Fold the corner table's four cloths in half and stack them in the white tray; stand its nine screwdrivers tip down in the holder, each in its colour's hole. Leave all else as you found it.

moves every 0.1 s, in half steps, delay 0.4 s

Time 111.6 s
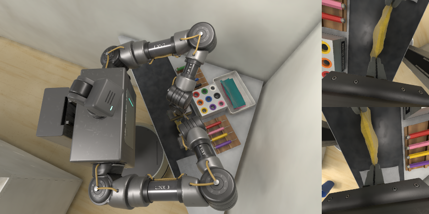C569 R523764301500600500593500536002e536667249 L511764333500600500406500465002e532667383

R521458489500520500500 L544458494500520500500
R521458489500520500500 L544458494502518499500
R521458489500518500500 L542460495502518499500
R521460489500518500500 L541460493500518500500
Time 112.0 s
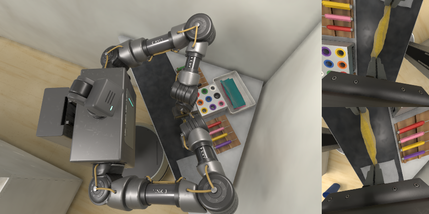C569 R526755300500600500597500524002e533661244 L518755332500600500403500476002e530660387

R518468491500514500500 L533468495499516498500
R513476495500510500500e489480492 L526476498499512498500
R506488499498506501500 L515488499
hold
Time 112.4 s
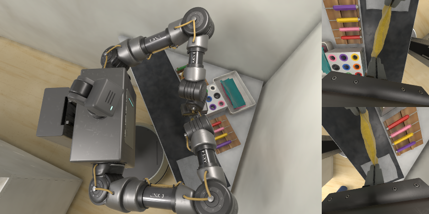C569 R531746298500600500600500510002e531655240 L527746331500600500401500490002e527655388

hold
hold
R499500498
hold
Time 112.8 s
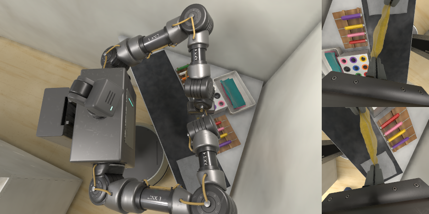C569 R534741296500600500600500502002e529652238 L533741330500600500400500499002e526652388

hold
R499500498
hold
hold
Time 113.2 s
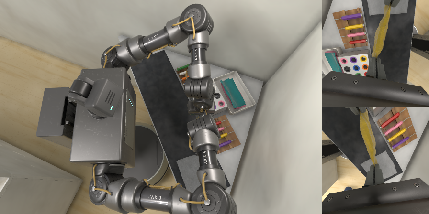C569 R534741296500600500600500502002e529652238 L533741330500600500400500498002e526652388

hold
hold
B500500502
B500500512
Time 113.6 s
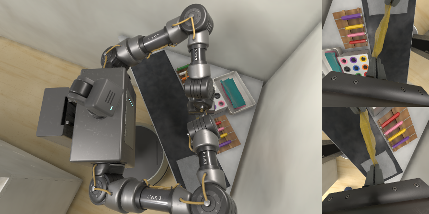C569 R534741296500600500600500502002e529652238 L533741330500600500400500498002e526652388

B500500528
R499500503 L500498504 B500500546
R499498507 B500500558
L497500508 B500500566
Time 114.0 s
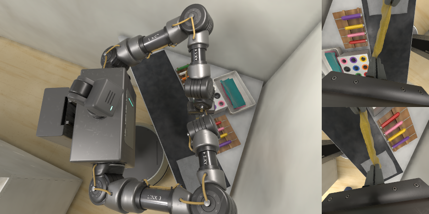C569 R534741296500600500600500502002e529652238 L533741330500600500400500498002e526652388

B500500569
R499500498 B500500567
B500500558
B500500546
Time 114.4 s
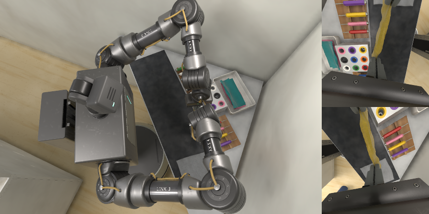C569 R535741309500600500599500514002e537652251 L531741342500600500401500486002e516652400

R501500497 L501500497 B500500530
B500500513
R502500495 L502500495
R502500495
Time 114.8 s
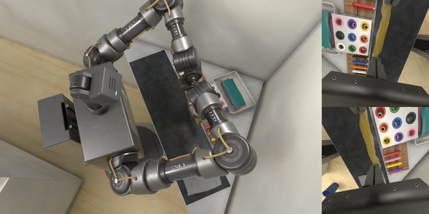C569 R534741330500600499595500532002e547652274 L523741362500600500405500468002e498652416

hold
hold
hold
hold
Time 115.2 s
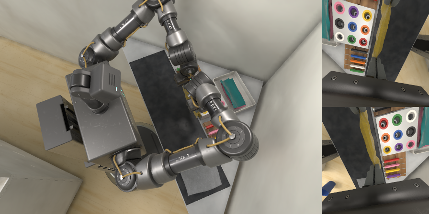C569 R533741336500600499593500538002e549652280 L520741367500600500407500462002e492652419

R515500504501500497500 L515500504501500497500
R532500511502500495500 L532500511502500495500
R551500521503500492500 L551500521504500491500
R564500528505500488500 L565500528505500488500
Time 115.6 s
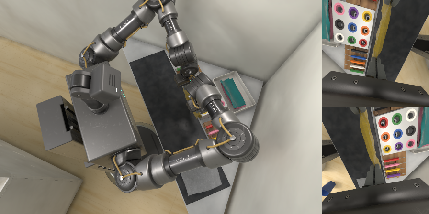C569 R533741336500600500593500537002e549652280 L520741367500600500407500463002e492652419

R571500529506500486500 L571500529505500488500
R572500527504500487500 L572500527505500488500
R572500527504500487500e497502513 L572500527504500487500
R573500528507500487500e497502513 L570500528504500487500
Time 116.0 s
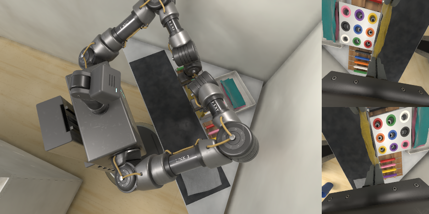C569 R539741338503600501593497537002e549652281 L526741369504600501407504463002e493652418

R572498531506500486500 L573500528504500487500
R571498529504500487500 L573500528506500486500e511504481
R573500528506500486500 L573500528506500486500e511504481
R570502528506500486500 L570500528506500486500e510508484
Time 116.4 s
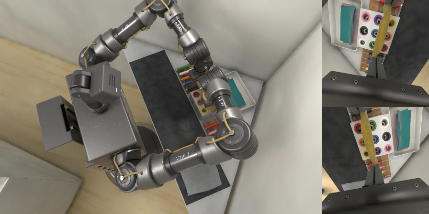C569 R554741344512599504592488537002e549653283 L541741375512599505408513463002e495654416

R570504528506500486500 L570502528506500486500e512514485
R568504528506500486500 L567504527506500486500e513518487
R564506528505500488500 L565508528504500487500e515520486
R557510525504500489500 L559512524504500489500
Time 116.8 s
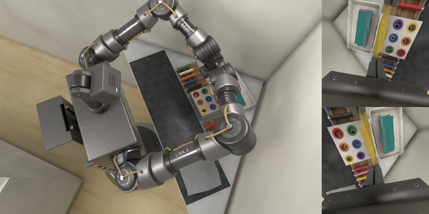C569 R569741350521597508590478536002e548655287 L556741381521597508410523464002e497655413

R556514523504500489500 L556514523504500489500
R555516524505500488500 L556514523505500488500
R555518524505500488500 L556518523505500488500
R554520522505500488500 L554520522505500488500
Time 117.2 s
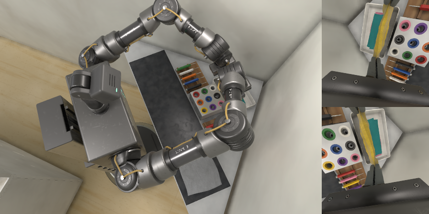C569 R583742356530595512588468535002e549658291 L571742387530595512412532465002e500659410

R549522522505500488500 L547524521504500489500
R540524518504500491500 L539524516502500490500
R524530512 L526530512502500495500
R514532506 L514532506
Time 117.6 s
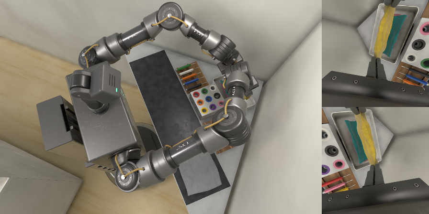C569 R595746361537592514585461534002e549664296 L583746392537592515415540466002e503665406

R507530501 L508528503
R504520500 L504520500
R501512502 L500512500
hold
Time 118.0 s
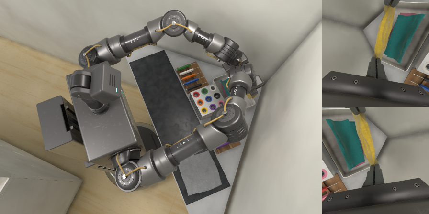C569 R604751365542589517583455533002e549671300 L591751396542589517417545467002e506672404

hold
hold
hold
hold
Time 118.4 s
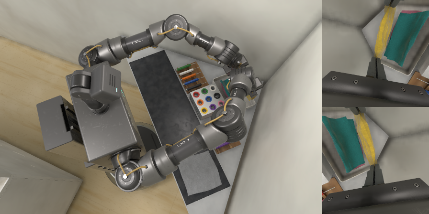C569 R605756365542589517583455533002e550675301 L592756396542589517417545467002e507675403

hold
R498498501
hold
hold
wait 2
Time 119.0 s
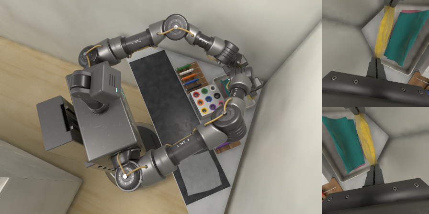C569 R605756365542589517583455533002e550675301 L592756396542589517417545467002e507675404

R500506500 L500504500
R500512500 L500512500
R500520500498500501500e497508508 L499520498498500501500
R497526499499500503500e498508510 L497526499499500503500
R492526497498500505500e501512502 L493526499498500505500
R486526494498500505500 L487524496498500505500
